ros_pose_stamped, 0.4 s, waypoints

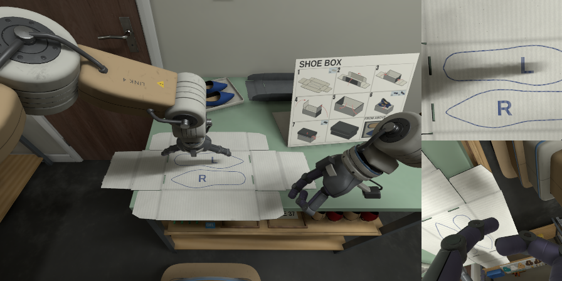R 294 -199 936, 5 42 -91, -91 39 13, 0, tips 0 0 146, 0 11 108. L 460 45 864, 32 1 -95, 0 -100 -1, 126, tips 0 101 127, 0 -102 129. Base. Head 0 50. Camera 98 -2 1370, 64 0 -77, 0 -100 0
right_pose: {position: {x: 0.2945, y: -0.1990, z: 0.9361}, orientation: {x: -0.527, y: 0.822, z: 0.168, w: 0.135}}
right_gripper: {position: 0.0000}
right_thumb: {thumb_x: 0.0000, thumb_y: 0.0004, thumb_z: 0.1462}
right_index: {index_x: 0.0000, index_y: 0.0115, index_z: 0.1083}
left_pose: {position: {x: 0.4604, y: 0.0445, z: 0.8645}, orientation: {x: -0.987, y: 0.002, z: -0.163, w: 0.007}}
left_gripper: {position: 0.1261}
left_thumb: {thumb_x: 0.0000, thumb_y: 0.1012, thumb_z: 0.1266}
left_index: {index_x: 0.0000, index_y: -0.1018, index_z: 0.1289}
base: {forward: 0.0000, left: 0.0000, turn_left: 0.000}
head: {pan: 0.001, tilt: 0.871}

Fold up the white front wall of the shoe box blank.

right_pose: {position: {x: 0.2743, y: -0.1872, z: 0.9146}, orientation: {x: -0.395, y: 0.896, z: 0.177, w: 0.097}}
right_index: {index_x: 0.0000, index_y: 0.0121, index_z: 0.1089}
left_pose: {position: {x: 0.4697, y: 0.0465, z: 0.8372}, orientation: {x: -0.985, y: 0.001, z: -0.172, w: 0.007}}
left_thumb: {thumb_x: 0.0000, thumb_y: 0.1013, thumb_z: 0.1265}
left_index: {index_x: 0.0000, index_y: -0.1021, index_z: 0.1287}
base: {forward: 0.0002, left: -0.0001, turn_left: 0.000}
head: {pan: -0.001, tilt: 0.871}
